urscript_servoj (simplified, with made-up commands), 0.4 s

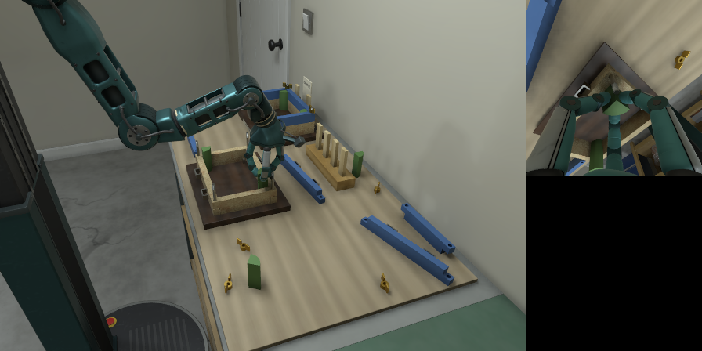R joints 6 13 98 8 -80 161, 481 -37 116, -14 -7 -99, -96 -22 15, 17, tips 0 -15 151, 15 9 151, -16 9 152. Torso joints 837. Base. Camera 216 -878 709, 25 79 -56, 95 -31 -2
servoj([0.1000, 0.2225, 1.7047, 0.1447, -1.3992, 2.8112])
rq_move(226)
set_thumb([0.000, -0.015, 0.151])
set_index([0.015, 0.009, 0.151])
set_middle([-0.016, 0.009, 0.152])
set_torso([0.837])
set_base([0.000, 0.000, 0.0000])

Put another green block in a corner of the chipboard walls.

servoj([0.1001, 0.2145, 1.6636, 0.1466, -1.3501, 2.8035])
rq_move(225)
set_thumb([-0.001, 0.010, 0.136])
set_index([-0.018, -0.006, 0.128])
set_middle([0.019, -0.011, 0.123])
